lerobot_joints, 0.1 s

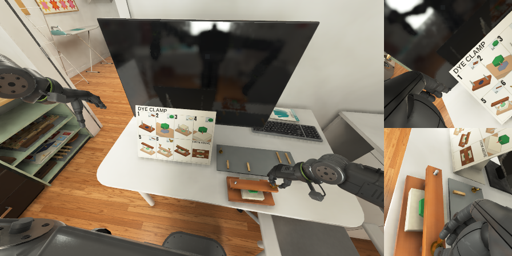R joints 83 80 -108 120 84 -47 -19, 385 -293 130, -12 -20 -97, 52 82 -23, 12, tips 13 27 105, 18 51 105, 4 52 105, -10 52 102, -23 54 92. L joints 32 118 -26 125 99 -49 26, 403 401 383, 0 0 -100, -100 0 0, 81, tips 13 10 103, 18 -89 104, 3 -90 105, -11 -90 102, -24 -88 86. Torso joints 742. Base. Camera 131 14 664, 69 12 -72, 17 -99 0
{"right_j1.pos": 83.1, "right_j2.pos": 80.1, "right_j3.pos": -108.0, "right_j4.pos": 120.2, "right_j5.pos": 83.8, "right_j6.pos": -46.5, "right_j7.pos": -19.2, "right_grip.pos": 15, "right_thumb_x.pos": 12.6, "right_thumb_y.pos": 26.8, "right_thumb_z.pos": 104.8, "right_index_x.pos": 17.6, "right_index_y.pos": 51.5, "right_index_z.pos": 105.5, "right_middle_x.pos": 3.6, "right_middle_y.pos": 51.5, "right_middle_z.pos": 105.3, "right_ring_x.pos": -10.3, "right_ring_y.pos": 52.0, "right_ring_z.pos": 101.6, "right_little_x.pos": -22.8, "right_little_y.pos": 54.0, "right_little_z.pos": 92.2, "left_j1.pos": 31.5, "left_j2.pos": 118.4, "left_j3.pos": -25.8, "left_j4.pos": 124.9, "left_j5.pos": 99.4, "left_j6.pos": -49.1, "left_j7.pos": 26.1, "left_grip.pos": 100, "left_thumb_x.pos": 12.6, "left_thumb_y.pos": 10.4, "left_thumb_z.pos": 103.3, "left_index_x.pos": 17.7, "left_index_y.pos": -89.0, "left_index_z.pos": 104.3, "left_middle_x.pos": 3.4, "left_middle_y.pos": -89.5, "left_middle_z.pos": 105.2, "left_ring_x.pos": -10.6, "left_ring_y.pos": -90.1, "left_ring_z.pos": 102.1, "left_little_x.pos": -23.7, "left_little_y.pos": -87.9, "left_little_z.pos": 85.7, "t1.pos": 742.0, "forward.pos": 0.0, "left.pos": 0.0, "turn_left.pos": 0.0}

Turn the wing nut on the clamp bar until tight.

{"right_j1.pos": 83.4, "right_j2.pos": 74.8, "right_j3.pos": -106.5, "right_j4.pos": 111.2, "right_j5.pos": 104.6, "right_j6.pos": -59.1, "right_j7.pos": -70.7, "right_grip.pos": 15, "right_thumb_x.pos": 12.4, "right_thumb_y.pos": 26.5, "right_thumb_z.pos": 104.9, "right_index_x.pos": 17.6, "right_index_y.pos": 50.9, "right_index_z.pos": 105.0, "right_middle_x.pos": 3.6, "right_middle_y.pos": 51.4, "right_middle_z.pos": 105.2, "right_ring_x.pos": -10.3, "right_ring_y.pos": 51.3, "right_ring_z.pos": 101.7, "right_little_x.pos": -22.8, "right_little_y.pos": 54.0, "right_little_z.pos": 92.2, "left_j1.pos": 31.5, "left_j2.pos": 118.4, "left_j3.pos": -25.9, "left_j4.pos": 124.9, "left_j5.pos": 99.3, "left_j6.pos": -49.1, "left_j7.pos": 26.1, "left_grip.pos": 100, "left_thumb_x.pos": 12.6, "left_thumb_y.pos": 10.4, "left_thumb_z.pos": 103.3, "left_index_x.pos": 17.7, "left_index_y.pos": -89.0, "left_index_z.pos": 104.3, "left_middle_x.pos": 3.4, "left_middle_y.pos": -89.5, "left_middle_z.pos": 105.2, "left_ring_x.pos": -10.6, "left_ring_y.pos": -90.1, "left_ring_z.pos": 102.1, "left_little_x.pos": -23.7, "left_little_y.pos": -87.9, "left_little_z.pos": 85.7, "t1.pos": 742.3, "forward.pos": -0.1, "left.pos": 0.0, "turn_left.pos": 0.0}
